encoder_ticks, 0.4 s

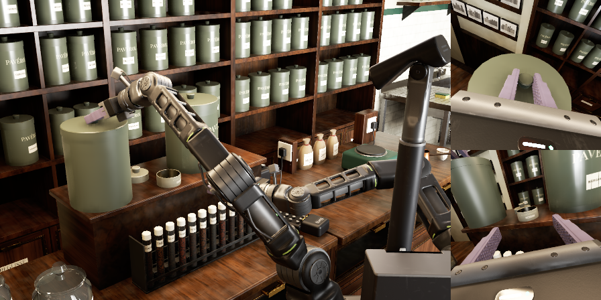R joints -17 64 59 105 13 -45 111, 389 426 303, 46 89 0, 89 -46 0, 102. L joints -50 -18 -68 59 114 -56 27, 351 795 523, 41 80 -44, 89 -45 1, 28. Torso joints 587. Camera -1006 340 907, 94 5 -33, 5 -100 0
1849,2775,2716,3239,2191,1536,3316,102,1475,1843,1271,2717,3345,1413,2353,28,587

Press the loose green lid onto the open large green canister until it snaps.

1850,2773,2717,3240,2192,1537,3317,102,1453,1862,1234,2689,3382,1394,2334,55,587
